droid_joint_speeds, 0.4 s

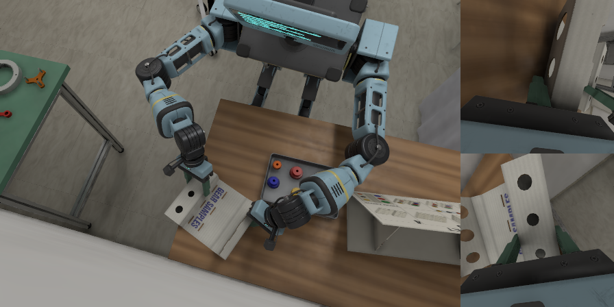R joints 128 34 -75 89 -106 82 73, 676 -153 813, 40 15 -90, -26 -93 -27, 67. L joints 125 15 -72 54 -85 72 26, 730 38 799, 20 -53 -82, -24 -84 49, 0. Torso joints 197. Base. Camera 887 71 1792, -34 -16 -93, -34 94 -3

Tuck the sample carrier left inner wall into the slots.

[0.00, 0.00, 0.00, 0.00, 0.00, 0.00, 0.00, 0.49, 0.13, -0.11, -0.09, 0.03, -0.11, 0.06, 0.16, 1.00, 0.000, 0.000, 0.000, 0.000]
